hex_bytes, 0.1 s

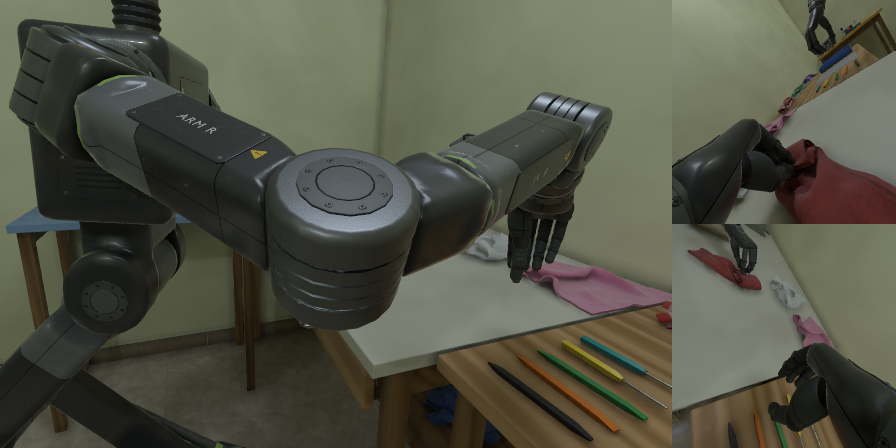R 272 197 521, 0 100 0, 42 0 91, 37, tips 15 21 124, 21 73 125, 4 73 125, -12 73 122, -28 75 109. L 186 298 960, 40 85 -35, -64 53 56, 0, tips 14 -41 124, 22 -50 126, 4 -42 122, -12 -47 122, -28 -49 110. Base. Camera 1139, 1 26 96, 100 -4 0

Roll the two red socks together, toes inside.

8008008008008008009D08008008008008008008008008008008008008008008008008008007C57F9804FF87F38228138087DE8107FC7E08117F97F18017F97ED800800800800
